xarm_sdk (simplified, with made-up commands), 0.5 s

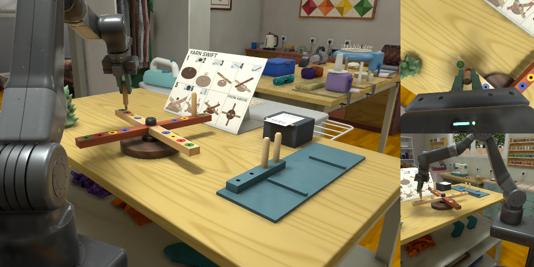R 664 219 1140, 32 10 -94, 31 -95 0, 16. Base. Camera -309 -486 1399, 87 37 -33, 40 -92 2
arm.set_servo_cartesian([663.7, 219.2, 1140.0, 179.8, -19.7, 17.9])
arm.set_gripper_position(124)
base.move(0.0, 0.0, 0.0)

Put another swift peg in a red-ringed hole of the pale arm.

arm.set_servo_cartesian([662.6, 216.6, 1140.3, 179.8, -19.7, 17.9])
arm.set_gripper_position(64)
base.move(-0.2, -0.1, 0.0)
